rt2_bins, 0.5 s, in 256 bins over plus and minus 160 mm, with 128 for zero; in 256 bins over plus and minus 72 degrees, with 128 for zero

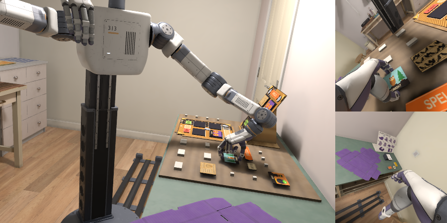R 478 -261 478, 0 0 -100, 100 0 0, 96, tips 15 -12 123, 21 106 124, 4 106 125, -13 107 122, -28 104 102. L 474 389 32, -1 0 -100, 62 78 -1, 60, tips 15 -9 124, 24 -84 125, 6 -84 125, -10 -40 66, -21 -39 59. Base. Camera 1285 -484 517, -81 52 -26, 52 85 10

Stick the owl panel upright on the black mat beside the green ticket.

0 128 128 128 128 128 128 0 128 128 128 128 128 128 128 128 128 128 128 128 128 128 128 128 128 127 128 128 128 104 128 126 128 128 128 128 128 128 128 128 128 127 129 128 128 128 128 128
